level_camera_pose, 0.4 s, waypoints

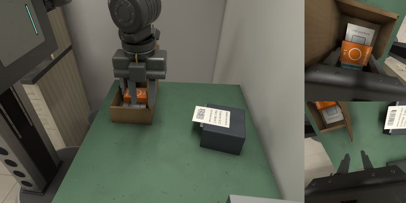R -32 300 395, 0 100 0, 99 0 -13, 34. L -72 421 600, -2 99 -16, -99 0 12, 81. Base. Camera 474, -2 61 79, 100 3 0
R492575349500600500599500487034 L482605400498599484401500512081 B500500500

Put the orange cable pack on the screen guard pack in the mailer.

L482608400498599484401500512091
